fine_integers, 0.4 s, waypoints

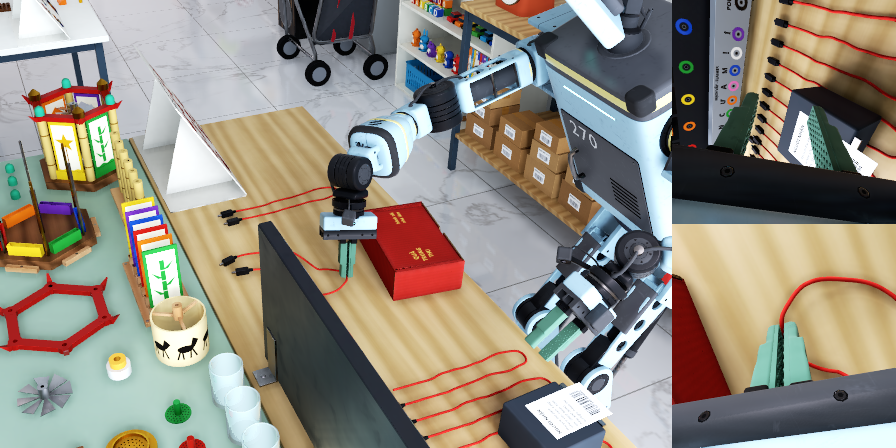R 687 -10 32, 15 32 -93, 98 -18 10, 3. L 526 426 156, 77 5 -64, -64 -5 -77, 47. Base. Camera 1159 1131 987, -30 -77 -56, -93 36 1
68682,-1027,3209,-22470,-19068,-4945,311,52583,42625,15557,-17553,16268,-7653,4743,0,0,0

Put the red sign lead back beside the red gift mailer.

68923,-672,2662,-22526,-19063,-5045,43,52549,42519,15568,-17545,16271,-7659,4743,-3,1,-1
